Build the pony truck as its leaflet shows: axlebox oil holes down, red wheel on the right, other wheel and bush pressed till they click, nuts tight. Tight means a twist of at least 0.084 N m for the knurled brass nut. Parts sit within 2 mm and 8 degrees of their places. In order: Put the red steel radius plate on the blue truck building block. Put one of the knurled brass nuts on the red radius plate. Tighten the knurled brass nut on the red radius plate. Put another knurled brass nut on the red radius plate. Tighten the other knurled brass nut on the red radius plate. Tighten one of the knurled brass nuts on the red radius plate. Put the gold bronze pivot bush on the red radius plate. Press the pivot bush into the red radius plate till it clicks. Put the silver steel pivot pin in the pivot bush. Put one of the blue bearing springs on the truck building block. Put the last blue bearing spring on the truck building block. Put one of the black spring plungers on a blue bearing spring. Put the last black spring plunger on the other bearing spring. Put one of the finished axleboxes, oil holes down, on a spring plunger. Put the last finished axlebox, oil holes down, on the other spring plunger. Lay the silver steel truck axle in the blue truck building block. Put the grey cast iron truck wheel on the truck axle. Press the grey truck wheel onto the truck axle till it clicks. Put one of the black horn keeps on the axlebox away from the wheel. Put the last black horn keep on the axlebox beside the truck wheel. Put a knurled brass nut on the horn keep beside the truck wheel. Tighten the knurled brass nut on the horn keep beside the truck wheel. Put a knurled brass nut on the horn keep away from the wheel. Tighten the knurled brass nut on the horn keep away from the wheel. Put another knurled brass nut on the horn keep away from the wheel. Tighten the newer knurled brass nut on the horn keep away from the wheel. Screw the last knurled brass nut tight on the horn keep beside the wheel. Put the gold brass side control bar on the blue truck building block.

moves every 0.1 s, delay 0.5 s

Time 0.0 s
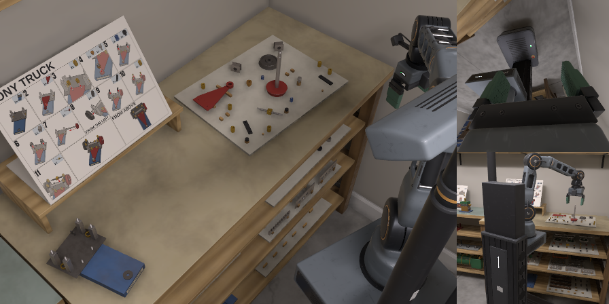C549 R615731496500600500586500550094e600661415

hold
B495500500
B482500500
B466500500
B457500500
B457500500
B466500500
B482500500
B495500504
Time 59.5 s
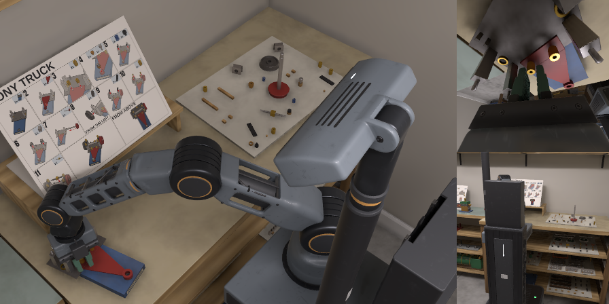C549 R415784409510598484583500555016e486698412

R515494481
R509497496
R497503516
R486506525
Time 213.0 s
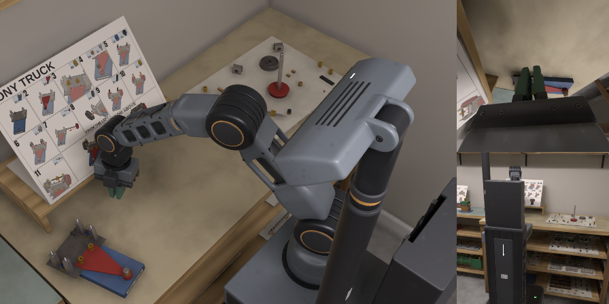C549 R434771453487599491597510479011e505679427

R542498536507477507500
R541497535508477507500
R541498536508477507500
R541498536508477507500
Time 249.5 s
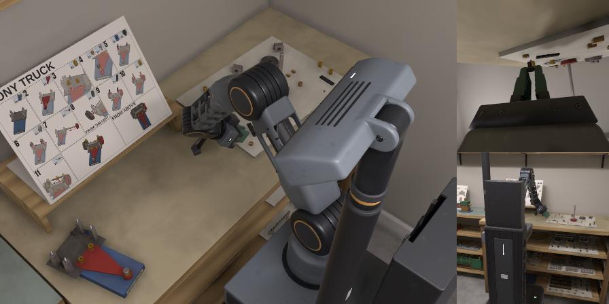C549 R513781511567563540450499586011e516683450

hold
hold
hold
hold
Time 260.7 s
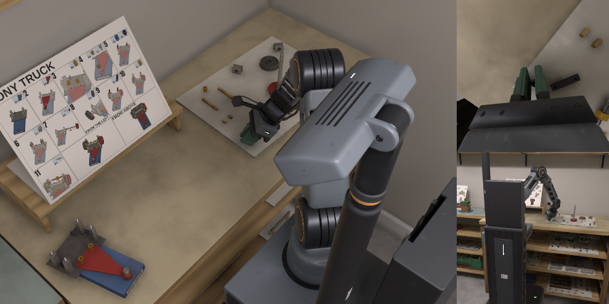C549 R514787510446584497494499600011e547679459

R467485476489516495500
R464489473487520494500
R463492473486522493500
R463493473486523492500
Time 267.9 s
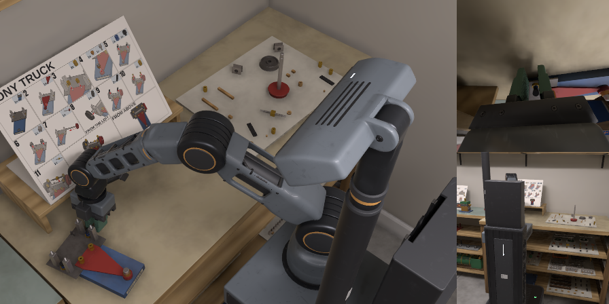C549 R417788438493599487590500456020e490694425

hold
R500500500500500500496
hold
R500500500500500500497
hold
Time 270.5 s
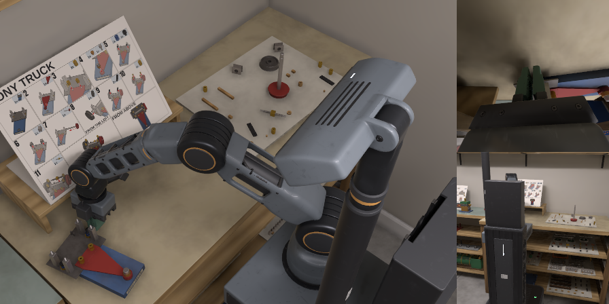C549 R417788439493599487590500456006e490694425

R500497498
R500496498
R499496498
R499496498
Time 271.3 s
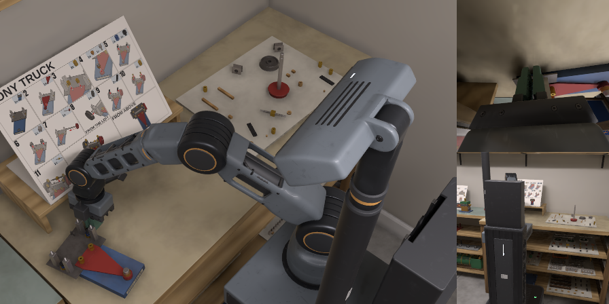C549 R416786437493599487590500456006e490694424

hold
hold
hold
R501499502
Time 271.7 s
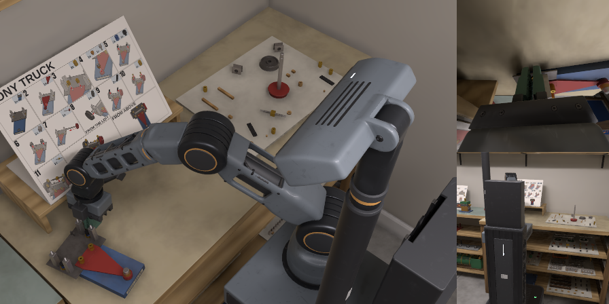C549 R416785436493599487590500456006e490693424

R503498505
R504498507
R503498507
R502499504
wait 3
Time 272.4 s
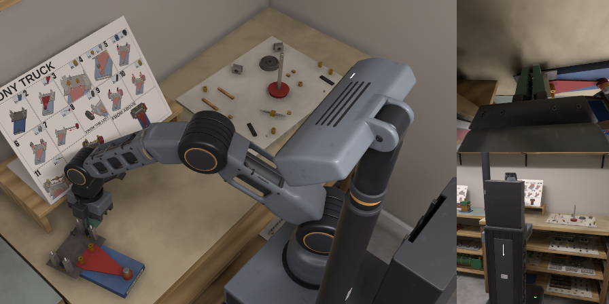C549 R416784437493599487590500456006e491693424

hold
R500496500
R500490500
R501481500
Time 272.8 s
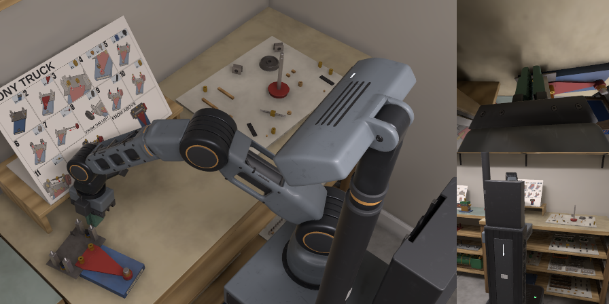C549 R417784439493599487590500456006e491692425

R504473501501499500500
R512468504501494501500
R522466506502489501500
R533467509503482501500
R541468511504476501500
R546471513504474501500
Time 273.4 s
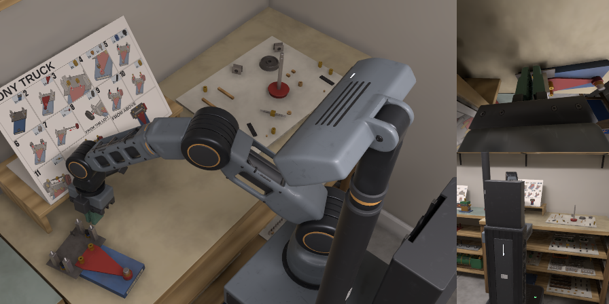C549 R417780439493599487590500456006e493691424

R549473514504473501500
R550475514504472500500
R551475514504472499500
R551477515504473499500
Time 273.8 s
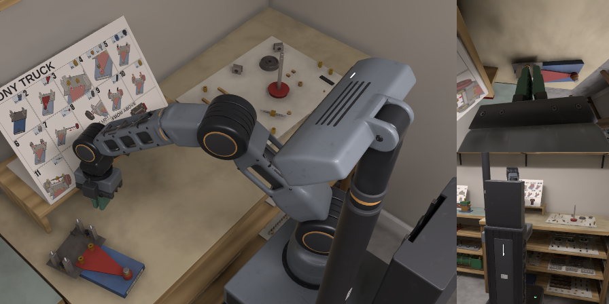C549 R426766441493599489595503470006e502680423

R552478515504473499500
R552479515504472499500
R552480514503472499500
R551482514503474498500
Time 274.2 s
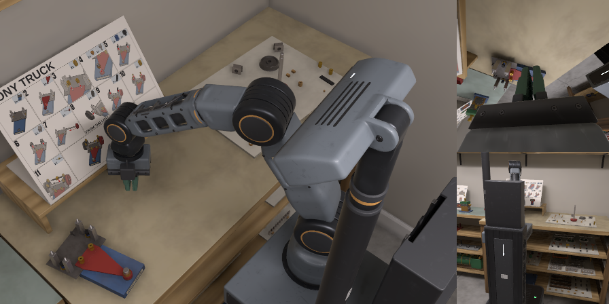C549 R446754447495600493599506509006e520669421

R548484514503477498500
R542487512502483498500
R534491510501490499500
R523496507500495499500
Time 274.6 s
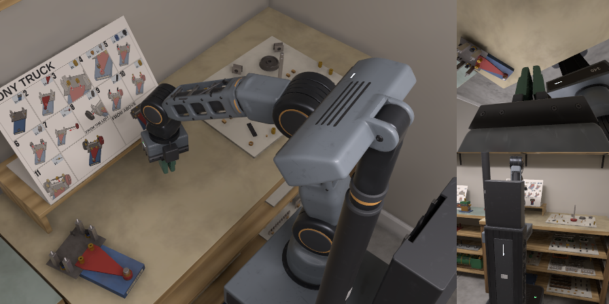C549 R467745453497600497588504547006e537662416

R514500504
R506501502
hold
hold
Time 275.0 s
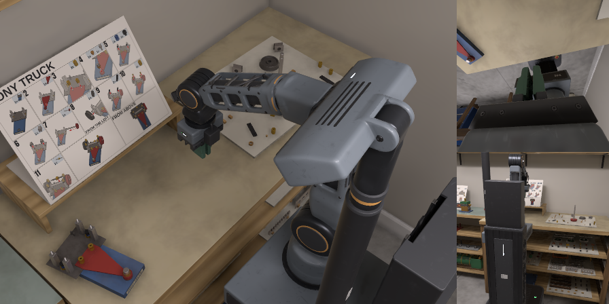C549 R487738458499600500569500573006e551660409

hold
B497500500
B487500500
B474500500
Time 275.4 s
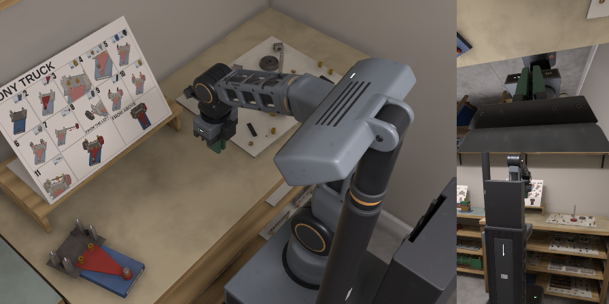C549 R494737460499600500565500576006e555660406

B460500501
B449500501
B442500501
B438500501
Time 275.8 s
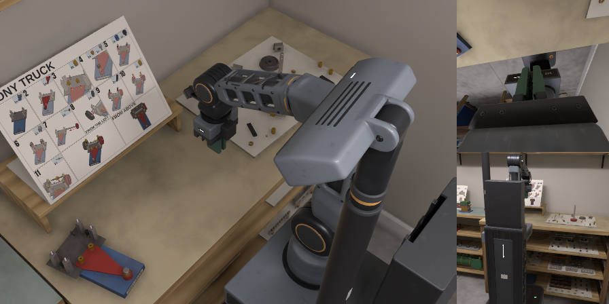C549 R495737459500600500565500576006e555660406

R500500500 B436500501
B439500500
B446500500
B455500500
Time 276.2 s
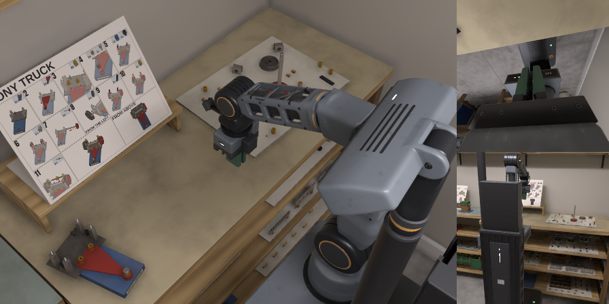C549 R508737447500600500565500576006e566660396

B467500500
B481500500
B494500499
B500500494
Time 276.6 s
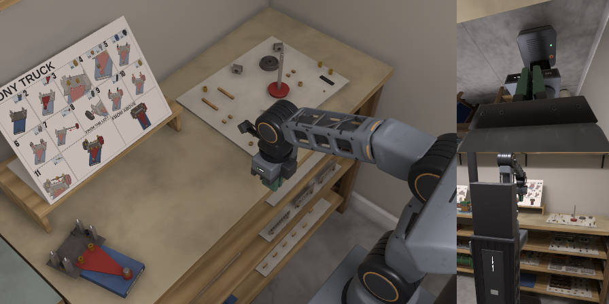C549 R528737430500600501565500576006e586660379

B501500486
B500500477
B500500470
B500500463
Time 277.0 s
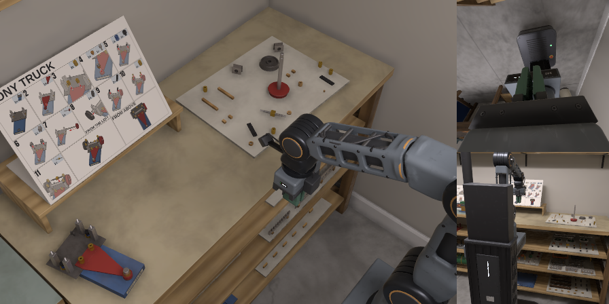C549 R537737422500600501565500576006e597660369

B500500456
R501500501 B500500449
B500500443
B500500438
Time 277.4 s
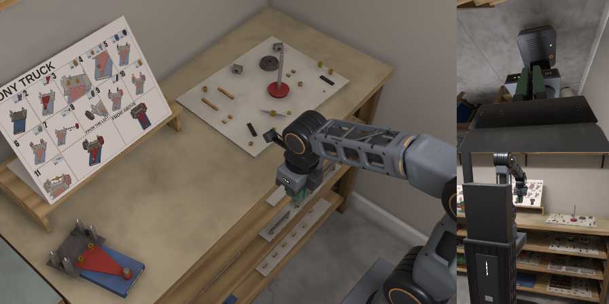C549 R539737425500600500569500573006e597660370

B500500433
B500500428
B500500424
R500500500501501500500 B500500420
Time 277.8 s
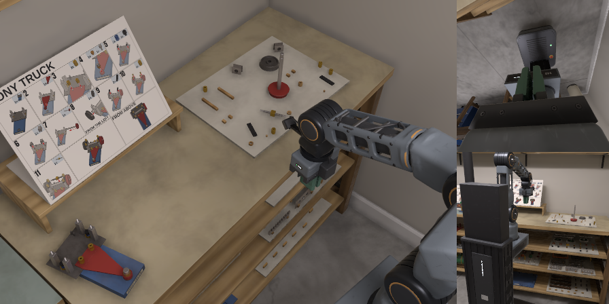C549 R547737433500600500576500565006e599660371

B500500417
R500500500500500500500 B500500415
B500500413
B500500412
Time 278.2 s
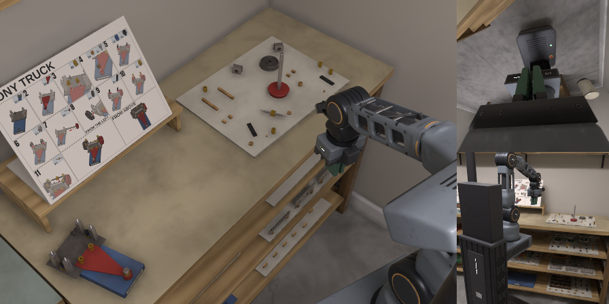C549 R564737444500600500589500546006e601660372

B500500412
B500500414
B500500415
B500500417
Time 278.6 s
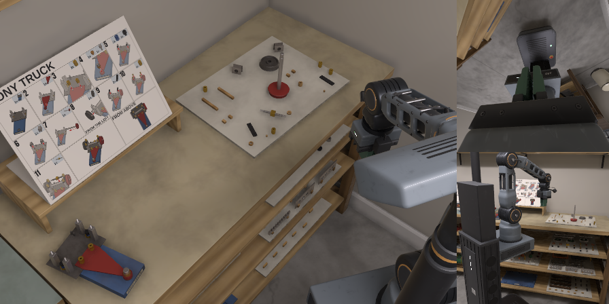C549 R586737452500600501597500523006e603660373

B500500419
B500500423
B500500427
B500500432
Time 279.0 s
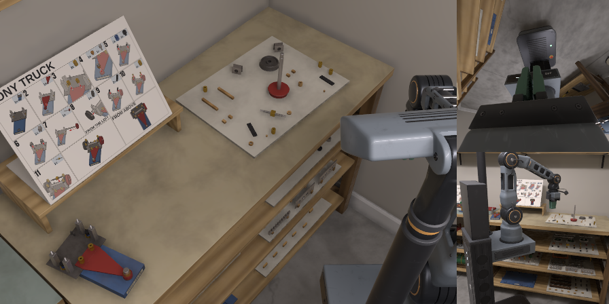C549 R609737454500600501600500498006e606660373

B500500438
B500500443
B500500450
B500500456
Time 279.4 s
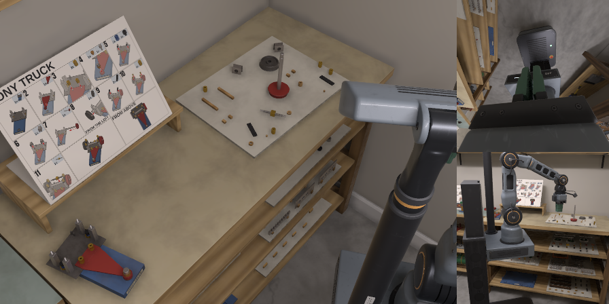C549 R631737451501600501597500475006e609660373

B500500463
B500500470
R499500500 B500500478
B500501486
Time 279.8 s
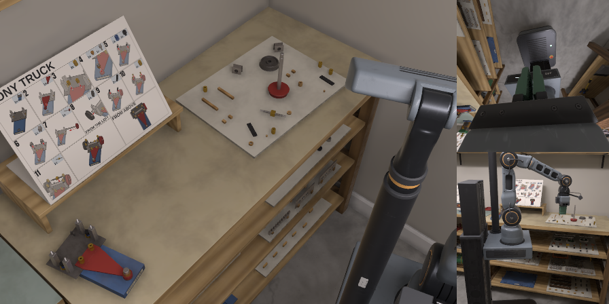C549 R646737445501600501591500458006e612660372

hold
B502501502
B504501509
R500500501 B507501517
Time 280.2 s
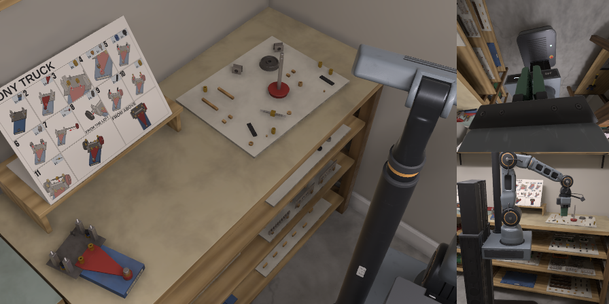C549 R655737441501600501586500449006e613660372

B510501526
B514501533
R500500501 B517501539
B520501545
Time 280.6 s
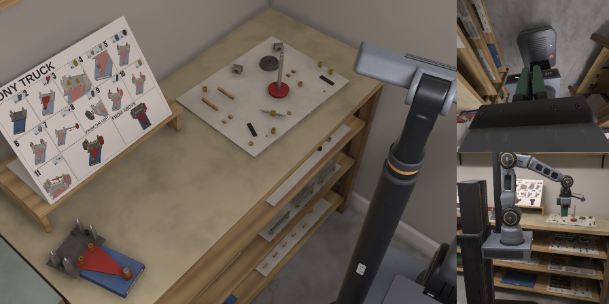C549 R656737440501600501585500448006e613660372

R500500500500499500500 B523502551
B525502558
B527502562
R499500500 B529502566
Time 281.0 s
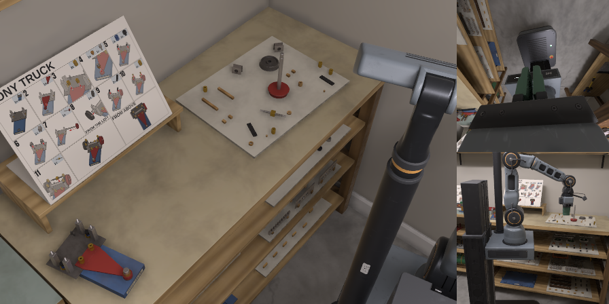C549 R651737449501600501589500455006e614660376

B532502571
B533503576
B534503580
B535503582
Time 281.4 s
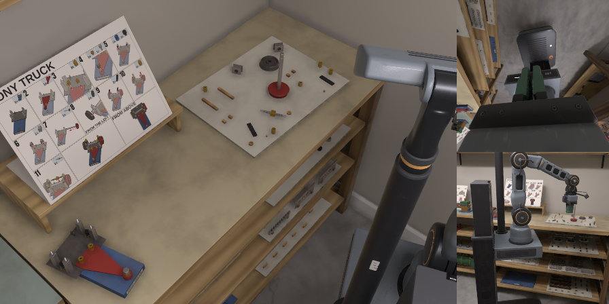C549 R641737464501600501596500471006e616660385

B536503583
B537503585
B537503585
B536503585
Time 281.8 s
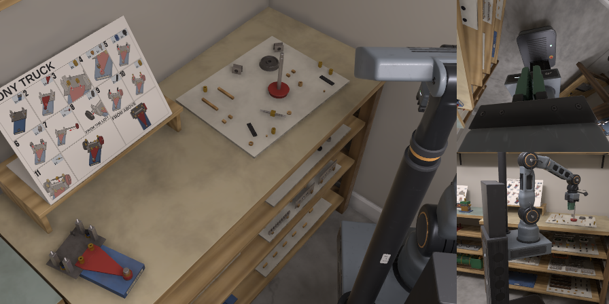C549 R626737479500600501599500489006e617660398

B535503584
B535503582
B534503579
B533503577
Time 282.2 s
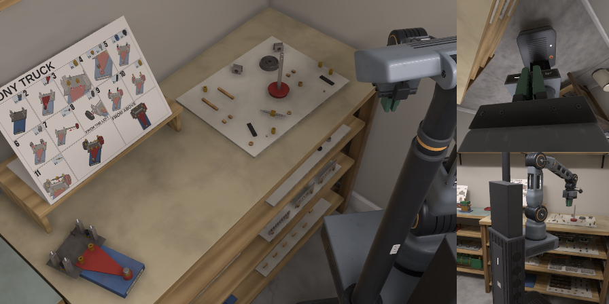C549 R600737495500600501599500517006e614660414

B531503572
B529503566
B526503561
B524502554
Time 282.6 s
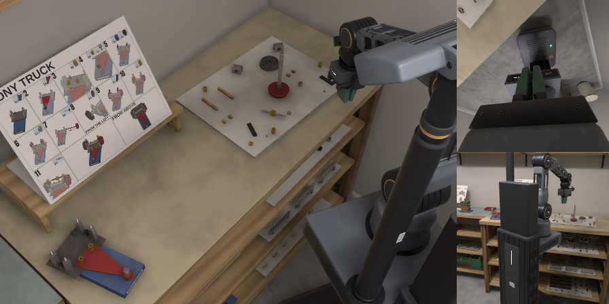C549 R574737503500600501591500541006e607660428

B521502547
B519502542
B516502536
B513502528
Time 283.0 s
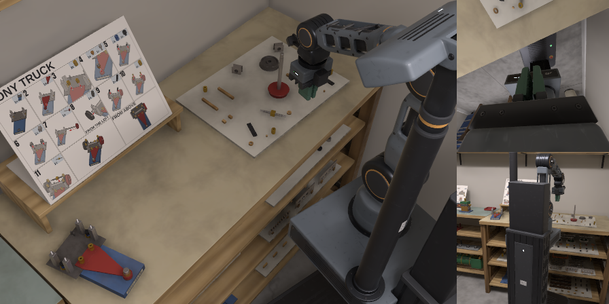C549 R550737505500600501580500559006e598660438

R501500501 B509501520
B506501514
B503501508
hold
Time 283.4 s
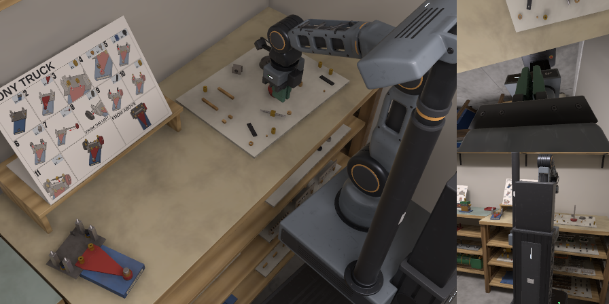C549 R534737503500600501571500570006e591660445

hold
R500500500500500500530 B500500500
hold
hold
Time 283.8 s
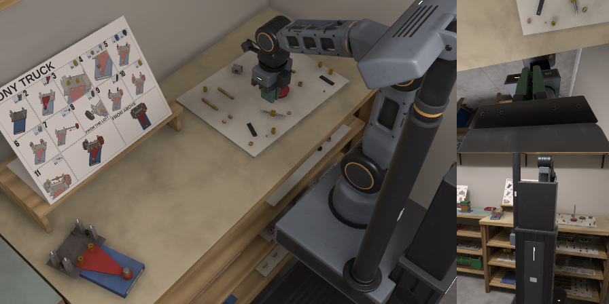C549 R528737502500600501567500574006e587660447

hold
hold
hold
hold
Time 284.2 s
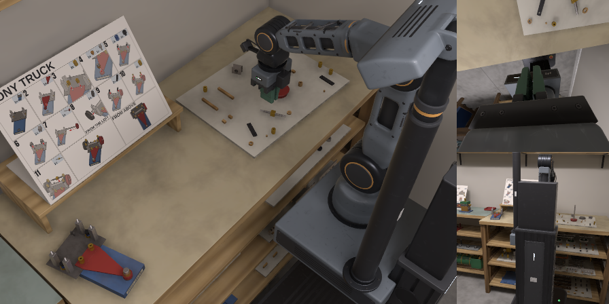C549 R528737502500600501567500574006e587660447

hold
R499496502
R498492505
R493487515501499502500
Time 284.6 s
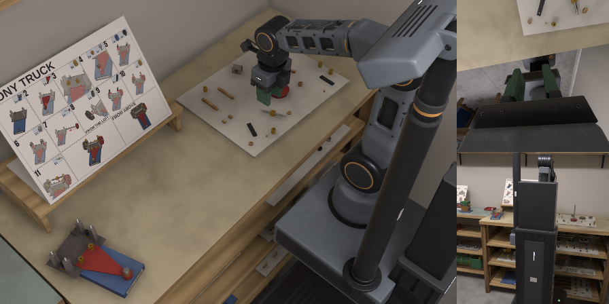C549 R528737502500600501567500574036e587660447

R487485527501497503500
R481489541502495505500
R476496553503494507500
R473504560504493508500
R473510564504492509500
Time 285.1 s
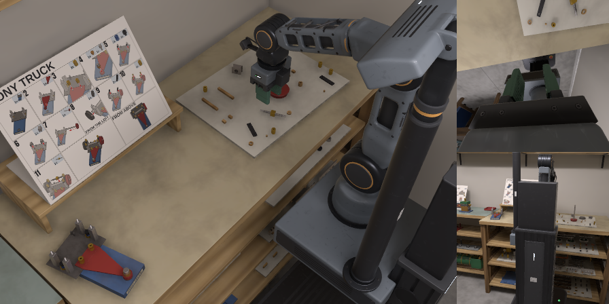C549 R527735503500600501567500574036e587660448

R474516564505492509500
R476520564505492509500
R478525563505492509500
R481529562506493509500
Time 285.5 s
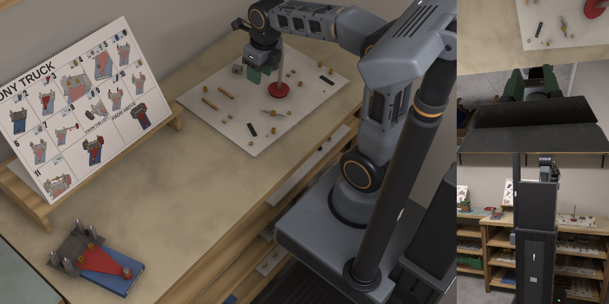C549 R520731519492600503562502578036e579661456

R485534560506493509500
R489538557507493509500
R494544553507493508500
R499547548507493508500
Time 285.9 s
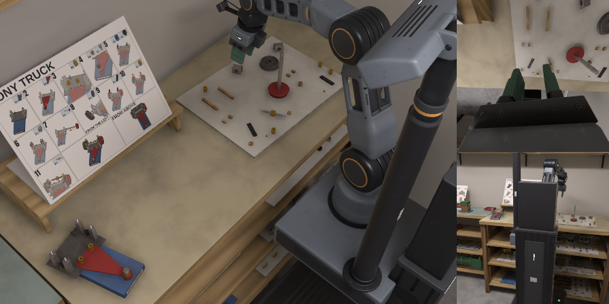C549 R509737546480598507552505585036e566667475

R506550540506494508500
R512549531505495507500
R514542520504497504500
R513533512
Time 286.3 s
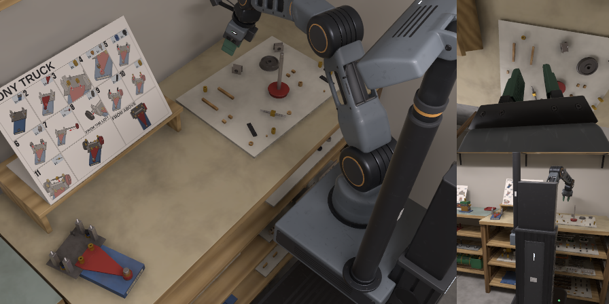C549 R503751571467594511542504591036e559680494

R510522505501499501500
R507512502
R504505500
R501502500
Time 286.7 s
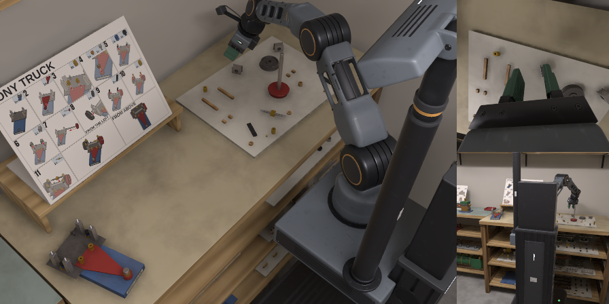C549 R505771588457589515534501594036e558694508

hold
hold
hold
R500502499500501500500
